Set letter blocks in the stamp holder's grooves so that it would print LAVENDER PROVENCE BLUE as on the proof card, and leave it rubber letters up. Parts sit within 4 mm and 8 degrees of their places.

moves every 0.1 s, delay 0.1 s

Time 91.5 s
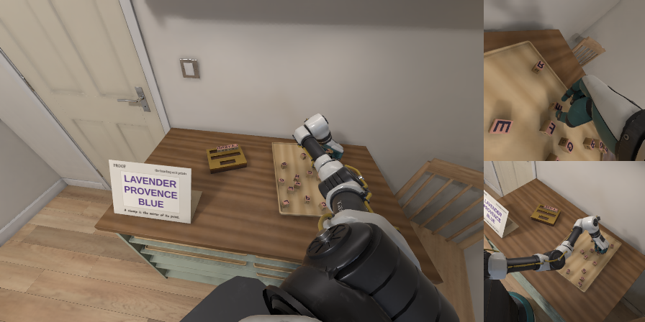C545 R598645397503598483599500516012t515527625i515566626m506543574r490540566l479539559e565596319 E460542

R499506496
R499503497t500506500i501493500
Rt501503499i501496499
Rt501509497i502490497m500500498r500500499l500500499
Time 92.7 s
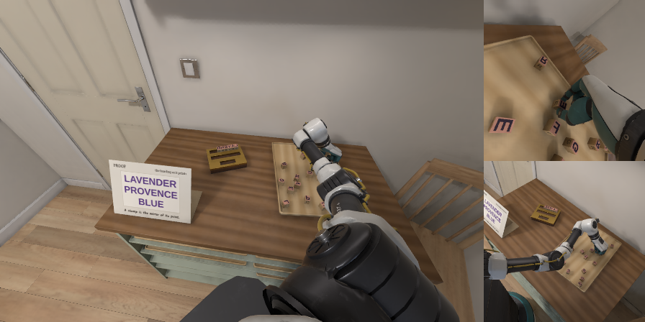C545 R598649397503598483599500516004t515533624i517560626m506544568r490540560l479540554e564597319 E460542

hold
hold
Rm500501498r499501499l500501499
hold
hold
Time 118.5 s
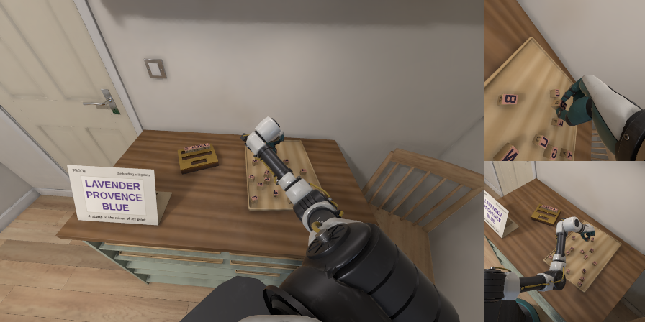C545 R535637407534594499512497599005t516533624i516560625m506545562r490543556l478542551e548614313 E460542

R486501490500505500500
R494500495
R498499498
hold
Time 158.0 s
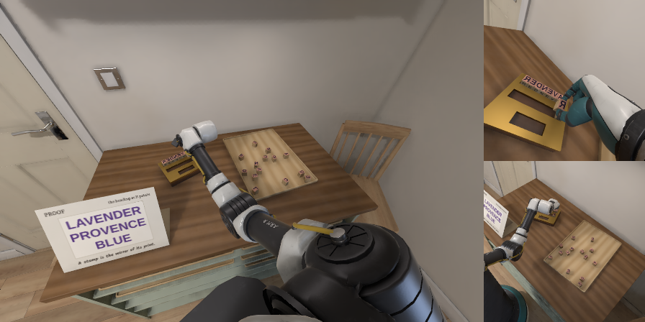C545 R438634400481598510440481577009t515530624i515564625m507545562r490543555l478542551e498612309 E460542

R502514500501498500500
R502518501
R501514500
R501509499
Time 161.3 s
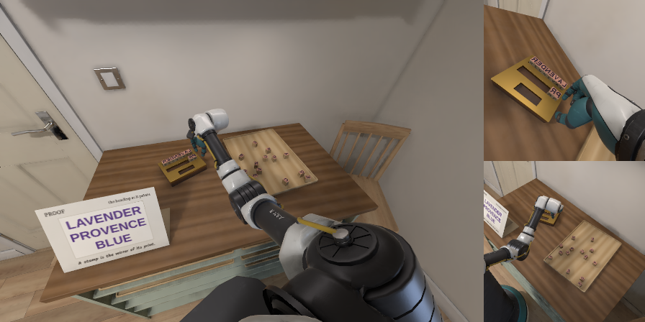C545 R454633398496600496422499563017t515524624i515570625m507542572r490539564l478539559e504607317 E460542

R561503483501476499500
R561506482501475499500m500501501
R561509482502475499500
R559510483502476499500
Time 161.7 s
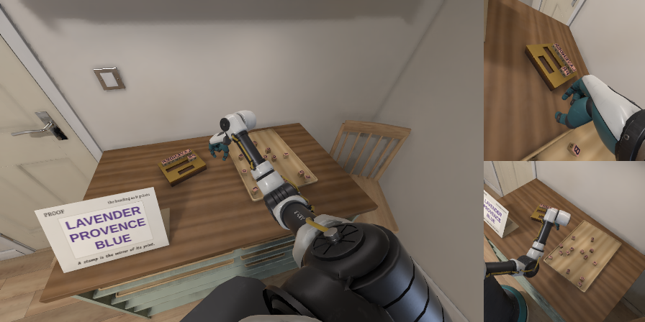C545 R476635392499600497406500535017t515524624i515570625m506543573r490540566l478539560e529611318 E460542

R555511485501478500500
R548510486501481500500
R537508489501485500500
R526505492500490500500
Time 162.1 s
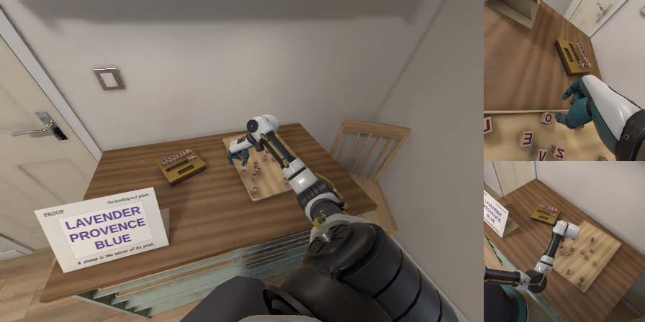C545 R498640386500600500400500506018t515524624i515570625m506543574r490540566l478539560e556606317 E460542

R515502495500494500500
R507500497
hold
hold
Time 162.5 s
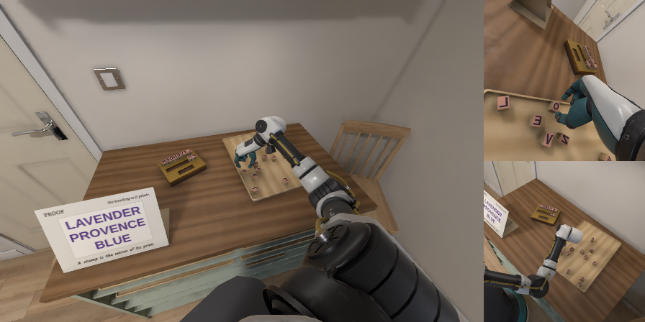C545 R502641385500600500400500501018t515524624i515570625m506543574r490540566l478539560e560604317 E460542

hold
R498503498500499500500
R497508497
R497511497
R499511498
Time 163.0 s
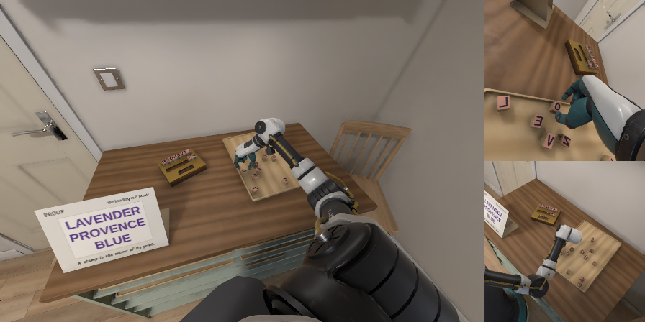C545 R501643385500600500400500500018t515524624i515570625m506543574r490540566l478539560e559605316 E460542

R500511499
R500510499t500505500i500495500
R500507499
R500503499t500505500i500495500
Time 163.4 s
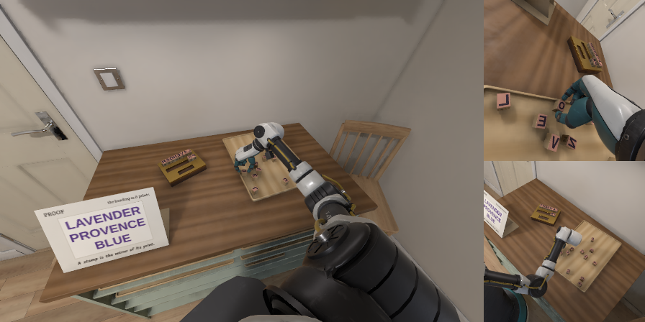C545 R501648385500600500400500500014t515527624i515568626m506543574r490540566l478539560e557606315 E460542

Rt500504500i500495500
Rt500503499i500496499
Rt501509497i501491497m500500498r500500498l500500498
Rt501515495i502485495m500500497r500500497l501500497
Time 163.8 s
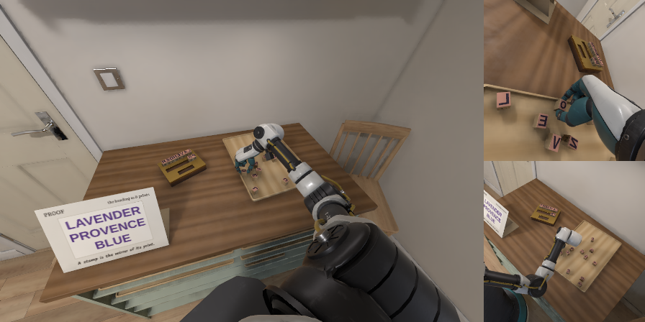C545 R501648385500600500400500500010t515529624i515565626m506543574r490540566l478539560e557607315 E460542

Rt502517495i503484495m500500497r500500497
Rm500500497r500500497l501501497
Rt501516495m500500497r500500497
R500494499m500500497r500500497l500500498
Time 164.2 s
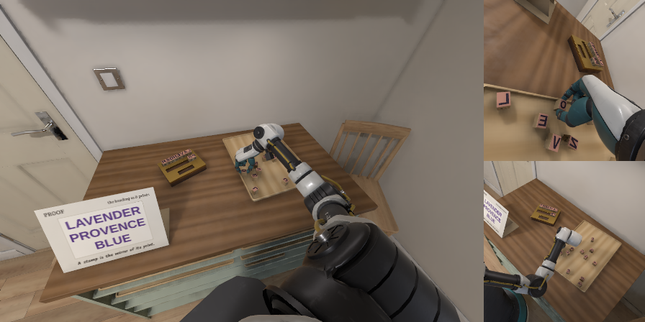C545 R501648385500600500400500500009t515530624i516564625m506544570r490540562l479540556e557607315 E460542

R500486498m500500497r500500497l500500498
R498475499
R496467499500501500500m500500497r500501497l500501498
R488465501500504501500
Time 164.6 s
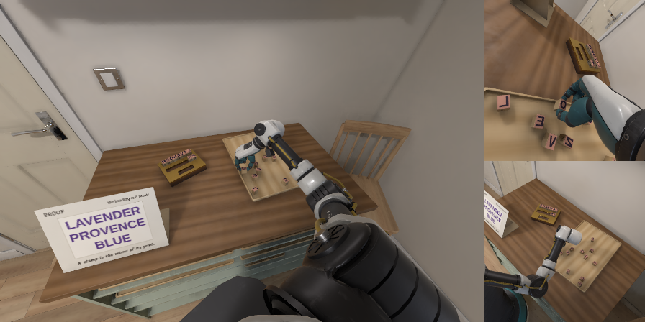C545 R501643385500600500400500500009t515530624i516564625m506544566r491540559l479540553e558605316 E460542

R478469503500509502500
R463478505500515503500t502516496m500501498r499501499l500501499
R451485507500520504500
R442491509501523505500
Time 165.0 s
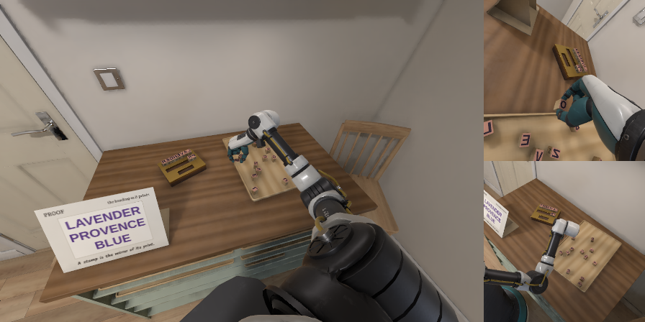C545 R491633387497600500401497514009t515530624i516564625m506544564r490541557l478541552e554605318 E460542

R437493510502525506500t502516495r500502499
R435496510502527506500
R434498509503527505500
R435501509504527504500
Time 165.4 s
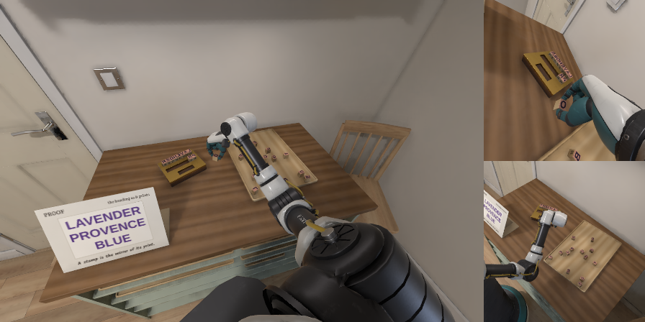C545 R468631391490599503411490545009t515530624i516564625m506545563r490543556l478542551e532614315 E460542

R435503509504526504500
R441504508504524504500
R449504507504521503500
R460504505504517502500
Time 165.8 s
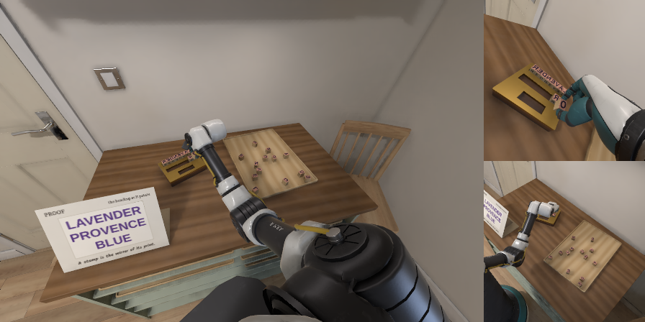C545 R444632395487599511432483571009t515530624i516564625m506545563r490543556l478542551e505616308 E460542

R472503503504512501500
R483502501503507501500
hold
R498499499
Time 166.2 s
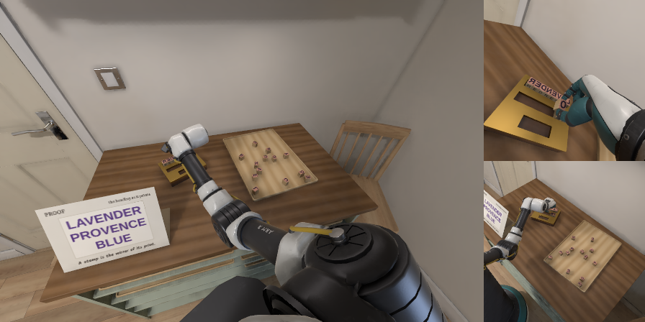C545 R434634397487598516443479579009t515530624i516564625m506545563r490543556l478542551e493613304 E460542

hold
hold
R501507499500501499500
R503515500499502499500
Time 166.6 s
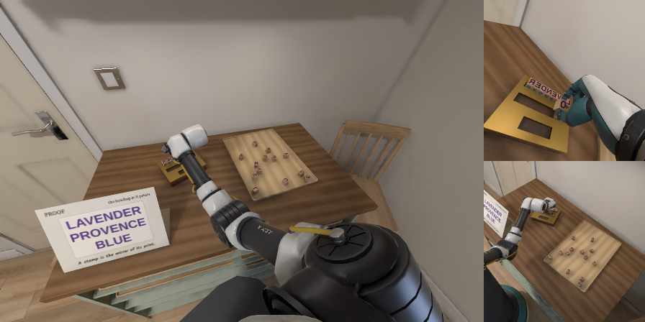C545 R434634397487598517443479580009t515530624i516564625m506545563r490543556l478542551e492613304 E460542

R503519500499502499500
R502514501
R501509500
R501505499
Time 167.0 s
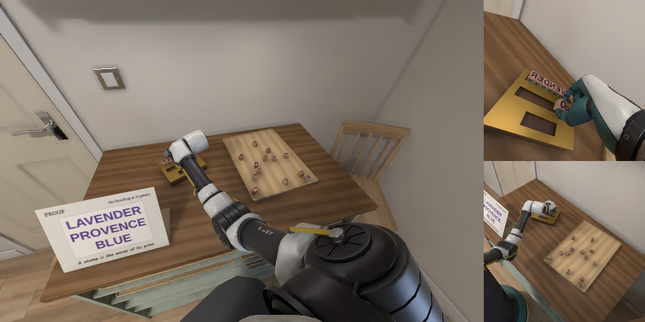C545 R435641398488598516444481581009t515530624i516564625m506545563r490543556l478542551e493614303 E460542

R501502497500500499500
R501501497498500498500
R500501499495500496500
R499502502492500493500
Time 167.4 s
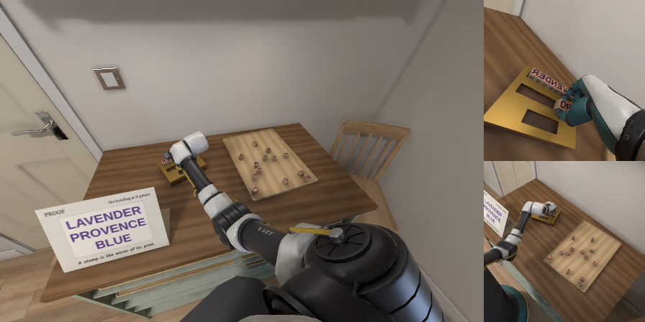C545 R435642398490598514444482581009t515531624i516564625m506545563r490543556l478542551e493614303 E460542

R498503503490500492500t503515495
R498502503491500492500
R499500502494500495500
hold
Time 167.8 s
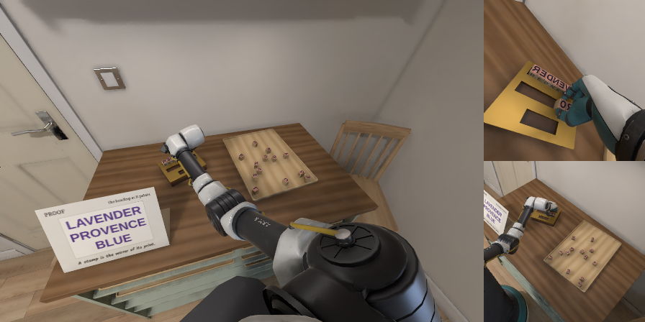C545 R435644399499600502443498582009t517531624i516564625m506545563r490543556l478542551e489607308 E460542

hold
hold
Rt500508498i500491498
Rt499500500i500499500
Rt500498500i500502500
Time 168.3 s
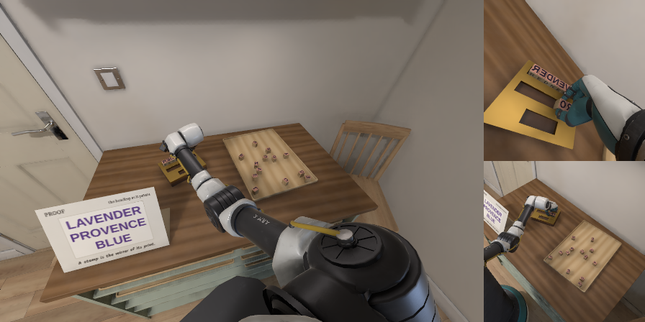C545 R435644399500600501443499582009t517530624i516564625m506545563r490543556l478542551e488605310 E460542

Rt500497500i501504500
hold
Ri500501500
R500498498t500499500i500501500m500500501
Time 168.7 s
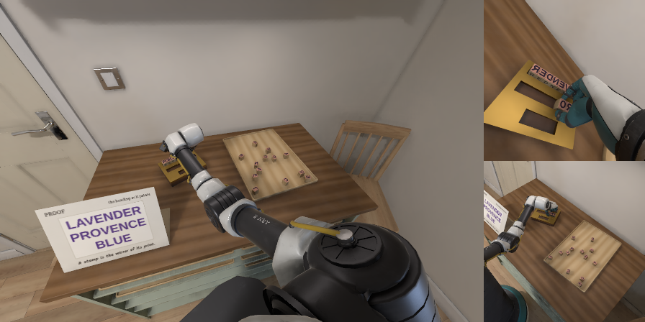C545 R435644399500600501443499582014t517527624i516567626m506545563r490543556l478542551e488605310 E460542

hold
R500494498
R500488498
R501480498t500499500m500499502r500498502l500499501
R503475498500499500500t499499500i499500500m500499505r500499504l501497503
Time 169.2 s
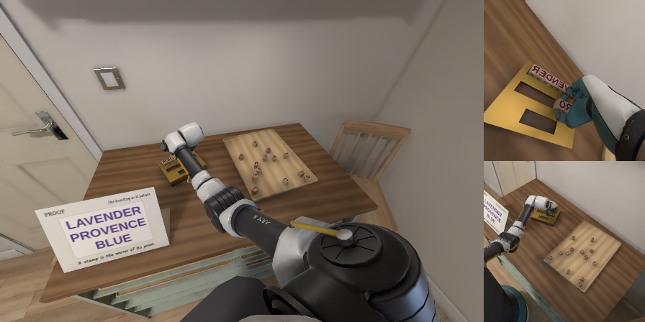C545 R435643399500600501443499582015t516526624i516568626m506545564r490543556l478542551e488605310 E460542

R510474498500497500500t499498500i499501500m500500506r500497504l501498505
R521478497500493500500m500500506r500499506l500499503
R534485495499489501500m500500502r500500504l500500502
R546492494499484501500m500500502r500500504l500500502
